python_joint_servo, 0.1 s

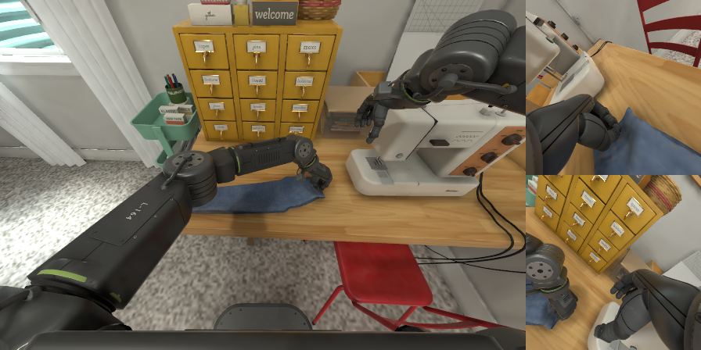R joints 132 63 -112 119 -96 74 -123, 491 -244 1022, -1 0 -100, 100 0 -1, 53, tips 13 6 105, 18 72 106, 3 72 105, -11 72 103, -24 74 92. L joints 77 -6 -93 55 101 -50 -36, 510 -194 767, 0 0 -100, 0 100 0, 0, tips 12 -41 100, 16 -45 104, 4 -43 103, -11 -42 102, -24 -45 92. Torso joints 599. Base. Camera 132 -2 1267, 66 0 -75, 0 -100 0
right.servo_j([2.307, 1.099, -1.954, 2.077, -1.682, 1.291, -2.153])
right.gripper.move(0.053)
right.move_thumb(0.013, 0.006, 0.105)
right.move_index(0.018, 0.072, 0.106)
right.move_middle(0.003, 0.072, 0.105)
right.move_ring(-0.011, 0.072, 0.103)
right.move_little(-0.024, 0.074, 0.092)
left.servo_j([1.347, -0.113, -1.615, 0.966, 1.769, -0.874, -0.636])
left.gripper.move(0.000)
left.move_thumb(0.012, -0.041, 0.100)
left.move_index(0.016, -0.045, 0.104)
left.move_middle(0.004, -0.043, 0.103)
left.move_ring(-0.011, -0.042, 0.102)
left.move_little(-0.024, -0.045, 0.092)
torso.move(0.599)
base.move(0.000, 0.000, 0.000)

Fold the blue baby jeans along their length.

right.servo_j([2.307, 1.099, -1.954, 2.076, -1.682, 1.290, -2.153])
right.move_little(-0.023, 0.074, 0.092)
left.servo_j([1.342, -0.145, -1.610, 0.924, 1.769, -0.877, -0.647])
left.move_thumb(0.015, -0.052, 0.095)
left.move_index(0.016, -0.036, 0.100)
left.move_middle(0.004, -0.041, 0.102)
left.move_little(-0.023, -0.045, 0.092)
